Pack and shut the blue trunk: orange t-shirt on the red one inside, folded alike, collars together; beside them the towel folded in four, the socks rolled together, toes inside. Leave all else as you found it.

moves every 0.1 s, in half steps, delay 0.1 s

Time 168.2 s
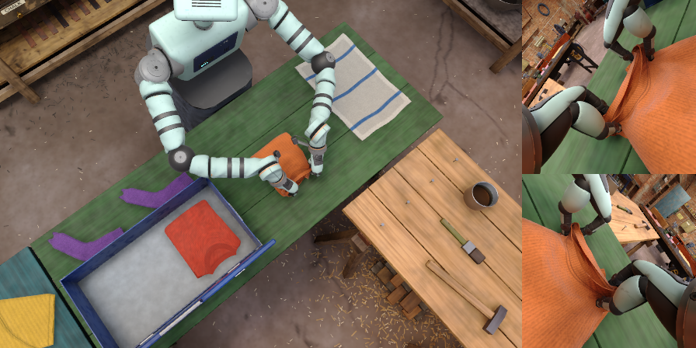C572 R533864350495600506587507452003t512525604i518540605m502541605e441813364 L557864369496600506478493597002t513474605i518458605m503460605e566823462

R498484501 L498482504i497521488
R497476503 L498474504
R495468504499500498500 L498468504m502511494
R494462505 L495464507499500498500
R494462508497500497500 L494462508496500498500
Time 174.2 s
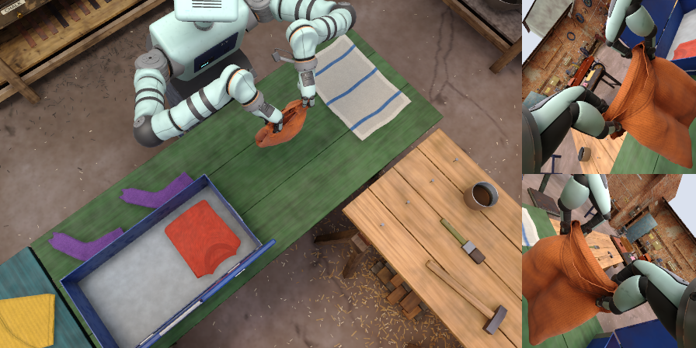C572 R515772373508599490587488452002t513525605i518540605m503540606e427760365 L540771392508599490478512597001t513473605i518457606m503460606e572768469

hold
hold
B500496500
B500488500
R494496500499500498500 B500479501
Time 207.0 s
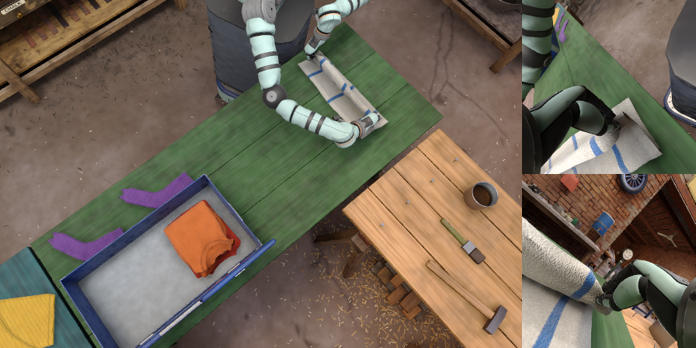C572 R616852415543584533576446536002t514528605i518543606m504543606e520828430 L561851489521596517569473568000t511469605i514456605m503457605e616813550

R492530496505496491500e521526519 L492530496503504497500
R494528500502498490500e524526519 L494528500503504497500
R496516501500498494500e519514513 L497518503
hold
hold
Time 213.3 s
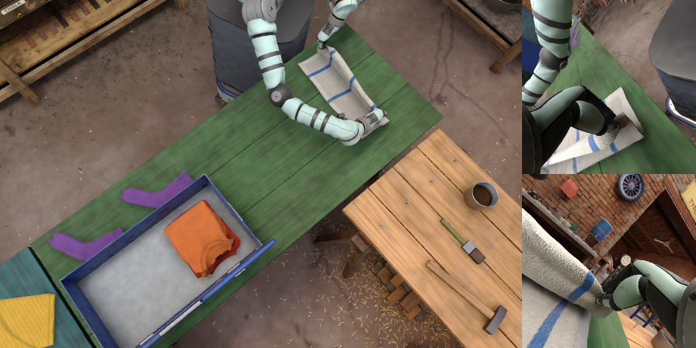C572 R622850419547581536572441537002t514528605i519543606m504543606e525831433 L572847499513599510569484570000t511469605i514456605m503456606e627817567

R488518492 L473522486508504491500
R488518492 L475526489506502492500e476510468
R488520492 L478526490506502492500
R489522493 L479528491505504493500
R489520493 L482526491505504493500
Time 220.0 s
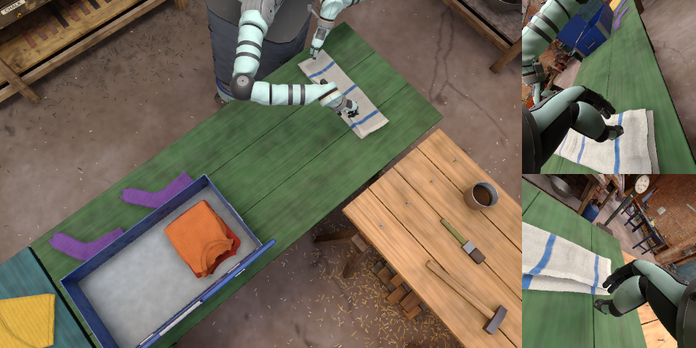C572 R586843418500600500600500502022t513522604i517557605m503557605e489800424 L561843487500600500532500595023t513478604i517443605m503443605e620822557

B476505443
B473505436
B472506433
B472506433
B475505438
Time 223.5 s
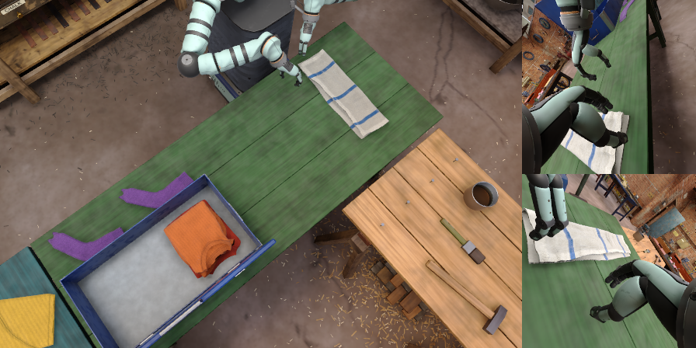C572 R538848461500600499590500457047t513509604i518569605m503570605e445813453 L553847496500600500513500599047t512491604i518431605m503430605e618822557

R538502554 L552504509500478500500
R537502553500502500500 L548504507500480500500
R534502550 L546502505499480498500
R531502547500502500500 L545502507499482498500
R529502544 L539502506500482500500
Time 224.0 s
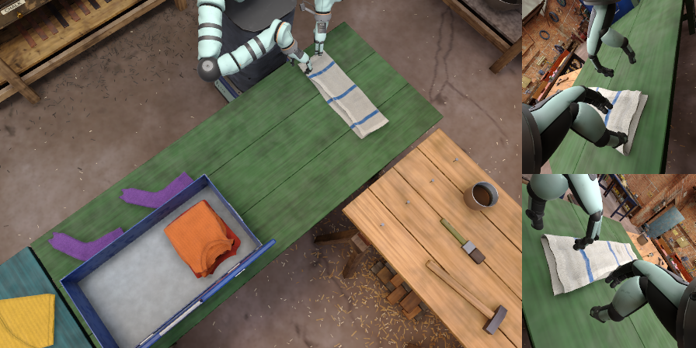C572 R549849475500600500589500455047t513509604i518569605m503570605e462818452 L567849498500600500492500600047t512491604i518431605m503430605e623821566

R525502539500502500500 L535500505502484499500
R521500532 L529500504502486499500
R513498518 L517500504
hold
hold
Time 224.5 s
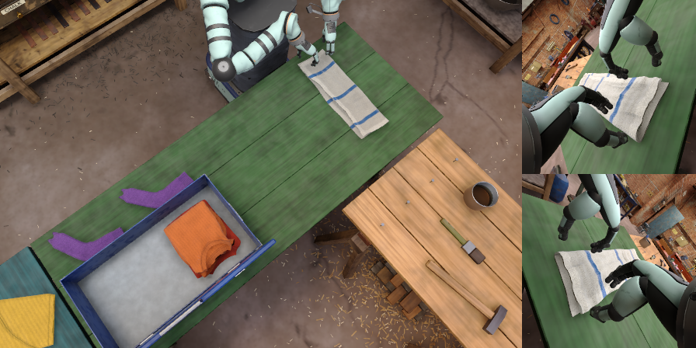C572 R556850484500600500589500454047t513509604i518569605m503570605e474820453 L576850499500600500479500598047t512491604i518431605m503430605e626820571

hold
hold
hold
R498498501 L497496500
L496496498
hold
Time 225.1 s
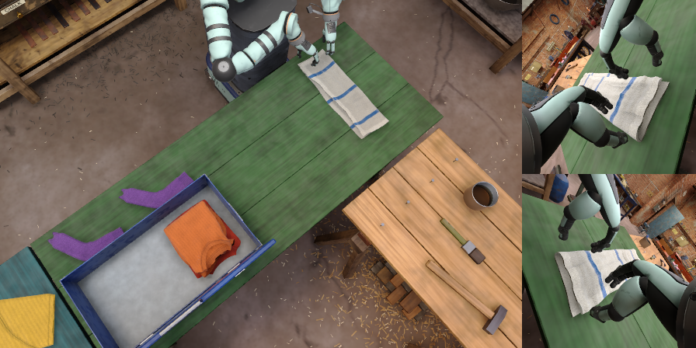C572 R555850484500600500589500454047t513509604i518569605m503570605e474820453 L576850499500600500479500598047t512491604i518431605m503430605e626820571

hold
R498498501
L500498503
R500504506 L498504504
R502510509499502498500 L497512503497498500500
R502516509 L497518503
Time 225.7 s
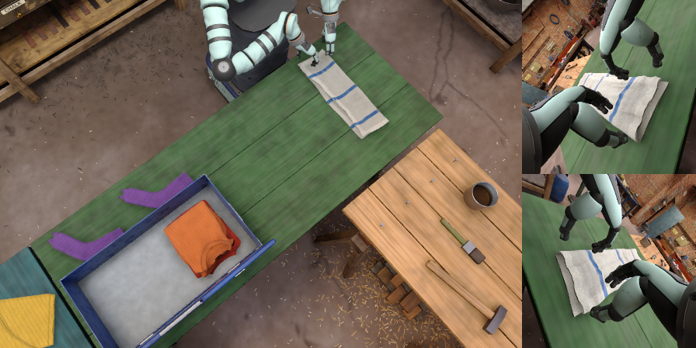C572 R555852484500600500589500454047t513509604i518569605m503570605e474820453 L576851499500600500479500598047t512491604i518431605m503430605e626820571

R502518512499502498500 L497520503499498498500
R502520512 L497520503
R501522510499500498500 L498522504497500497500
R500524506 L500524503
R500524503497502500500 L498524501
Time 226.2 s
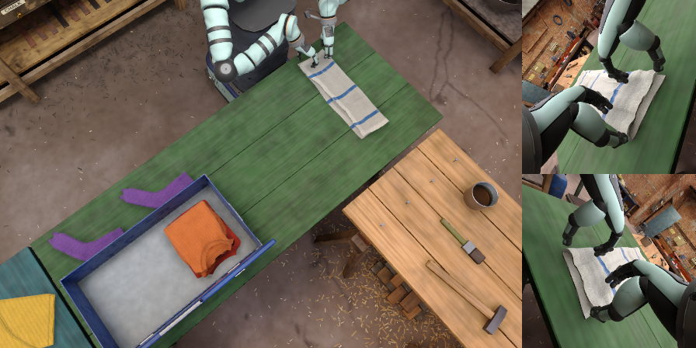C572 R556858487501600499588498453047t513509604i518569605m503570605e475825455 L576858499502600498478502597047t512491604i518431605m503430605e624825573

R498522501 L498522501500498500500
R498520501 L498520501
R498518501 L498516501
R498514501 L498514501
R498508501
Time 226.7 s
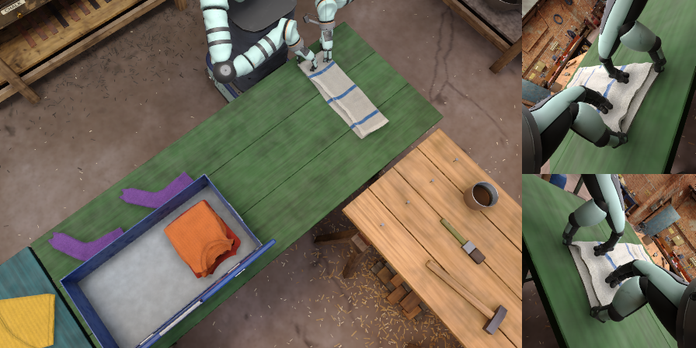C572 R556864486501600497588498452047t513509604i518569605m503569605e473830457 L576864499502600498477502597047t512491604i518431605m503431605e623830575

hold
R498504501
hold
Rt500504500i500497500m500497500 L498502501t500496500i500503500m500502500
R500504500t500506500i500495500m500495500 L500502500t500494500i500505500m500505500
L499502498t500494500
R500504500t500504500i500495500 L499502498t500495500i500505500
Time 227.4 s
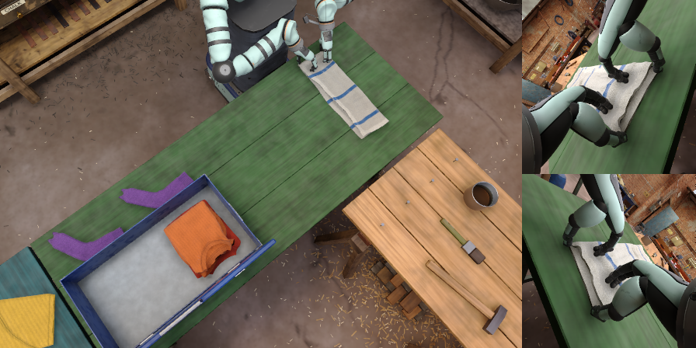C572 R557865486502600497588497452044t513512604i517569605m503569605e473830458 L576865499502600497477503597044t513488604i517432605m503431605e623830575

R500504500t500504500i500495500m500496500 Lt500496500i500505500m500504500
Ri500495500m500496500 L500502500t500496500m500504500
R500504500t500503500 Lt500496500i500505500m500504500
Rt500503500i500495500m500496500 L500502500t500496500m500504500
R500504500t500503500m500496500 L500502500t500496500i500505500m500504500
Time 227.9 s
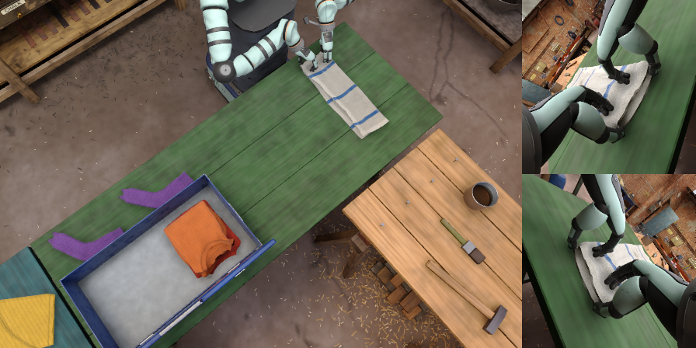C572 R557865486502600497588497452035t513517604i517565605m503565605e474830458 L576864498502600497477503597033t513482605i518436605m503436605e622830575

Rt500503500i500495500m500496501 L500502500t500496500m500504500
R500504500501500502500t500503500m500496501 Lt500496500i500505500m500504500
Rt500503500i500495500m500496500 L500502500t500496500i500505500m500504500
Rt500503500i500495500m500495500 Lt500496500i500505500m500504500
R500504500t500503500i500495500m500495500 L500502500t500496500i500505500m500504500
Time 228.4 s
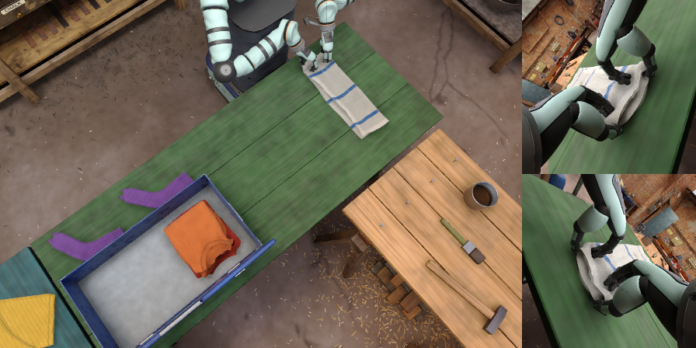C572 R558864486503600497588496452028t513521604i517562605m503561605e474830458 L576864497502600497477503597025t513477605i518439605m503440605e622830574

Rt500503500i500495500 Lt500496500i500506500m500504500
R499504498t499503500i500494500m500495500 L500504500t500496500i500506500m500504500
Rt499503500i500494500m500495500 L500504500t500495499i500507499m500505500
Rt500503500i500493500m500495500 L500504500i500502499
R500506500t500503500i500492499m500495500 Lt500495500m500505500
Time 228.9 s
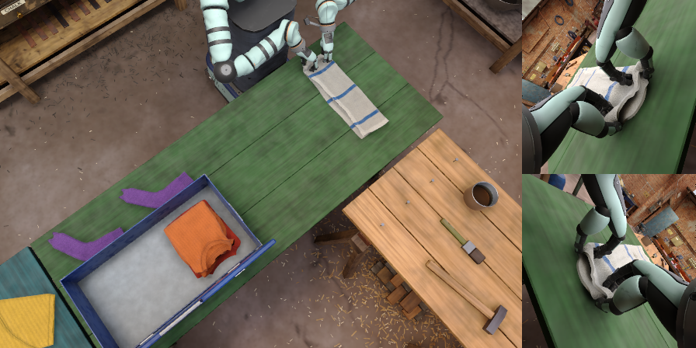C572 R559864485503600497588496452020t513525604i518558606m503557605e474830458 L576864497502600497477503597016t513472605i518443606m504444605e622830574

Rt500504500i500498499m500495500 Lm500505500
Rm500495500 Lm500503500
Rt500504500m500495500 Lt499495500i500499501m500500499
Rt500504500m500499500 Lt499494499i500499500
Rt500505500 Lt499493499
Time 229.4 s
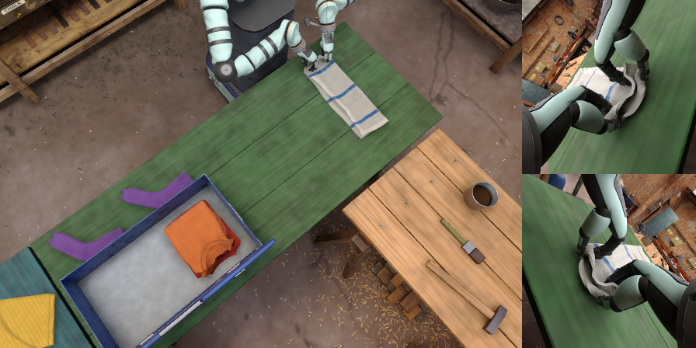C572 R559864485502600497588496452013t513529605i518555605m503553606e474830458 L576864497502600497477503597011t513468605i518443605m504445605e622830574

R496506501t500505500 Lt500493499m500500501
Rt500505500 Lt500493499
Rt500506499 L500502500t500493498i500503500m500502500
R497504500t500507499i500499500 Lt501484493i499510498m500505498
R496496501t500507499i500499500 L501494502t502476488i499515496m500508497
R496488501 L500486503500500500500t502475487i499516495m500509497
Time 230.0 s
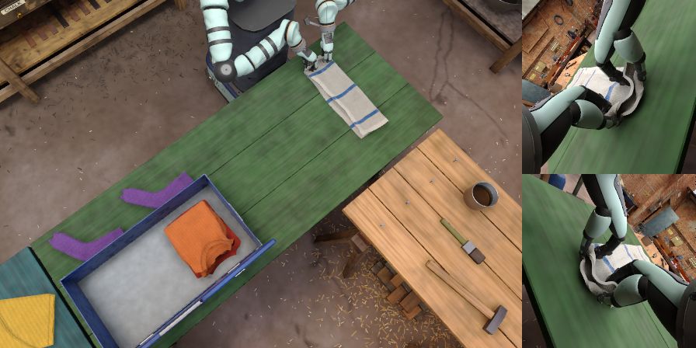C572 R559864485502600497588497452009t513533605i518556605m503554606e474830458 L576864497502600498477503597007t513463605i518443605m503444605e622830573

R494480502t499506499m500498499 L498478504
R495472504t500511496i500493498m500495498 L498470507
R495466504t501520491i499487496m500492497 L496466508
R495464504t503525487i499483494m500490496 L495466507
R495466504 L497466505
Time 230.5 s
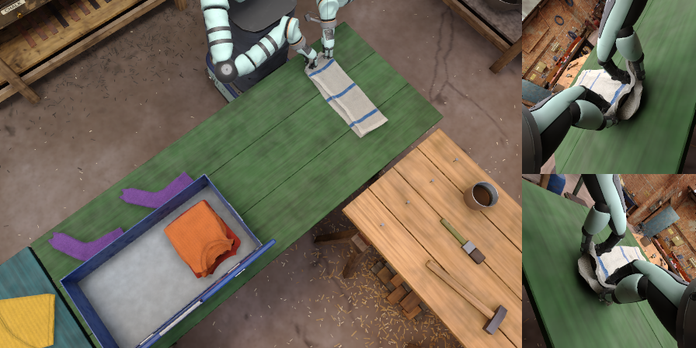C572 R558859485502600498588497452005t513537605i518555605m503554606e475827456 L576859498502600497477503597004t513462604i517445605m503444605e624827573

R495466504501500502500m501490496 L498466507503500500500
R497464505 L498464507
R494464505501500502500 L497464505501500502500
R494466505 L497466505501500502500
R495466504501500502500 L497466505
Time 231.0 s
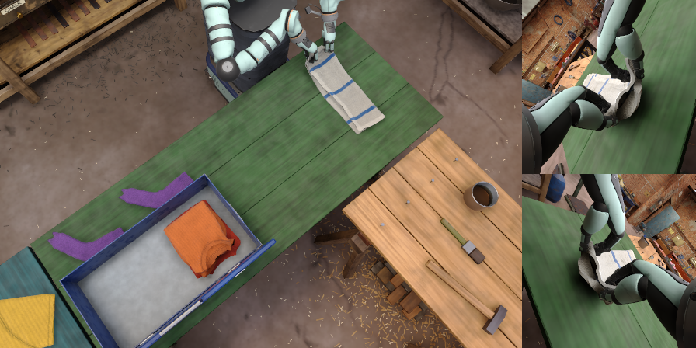C572 R557850486501600499588499452004t513538604i517555605m504554606e477820454 L576849499501600498477502597004t513461604i517445605m503444605e625820570

R497468503 L497468505501500502500
R497470503 L498470504
R497474505501500502500 L498474504
R497478505 L498478504
R497486503 L497486503503500500500
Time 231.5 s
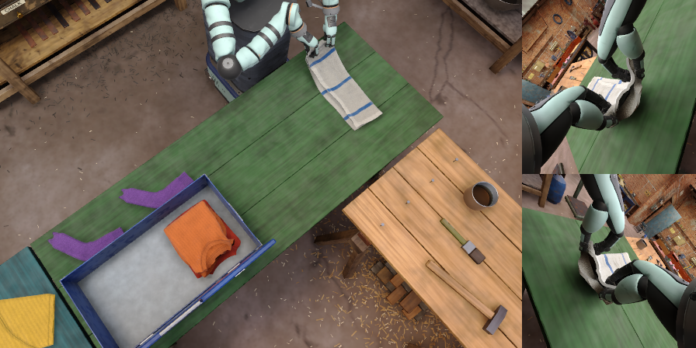C572 R556842487500600500588500452004t513538604i517555605m504554606e479814452 L575842500500600499477501597004t513461604i517445605m503445605e627814568

hold
L498498501500500500500
hold
hold
hold
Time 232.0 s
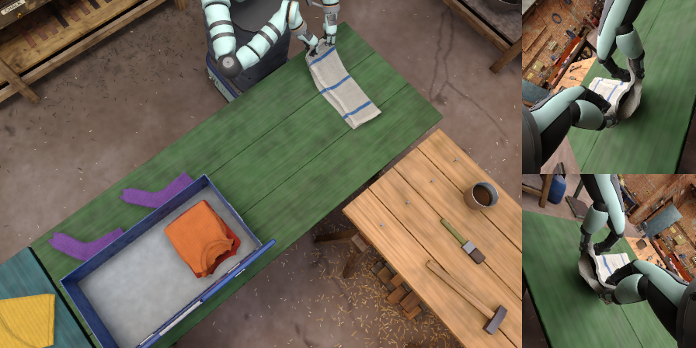C572 R556840487500600500588500452004t513538604i517555605m504554606e479812452 L575840500500600500477500597004t513461604i517445605m503445605e627812568

R503490495501500502500 L503488495501500502500
R508482485504500505500 L510482487505500503500
R512480480507500505500 L513480481507500505500
R515482477507500505500 L516482479507500505500
R518488475507500505500e507506502 L519488476508500506500
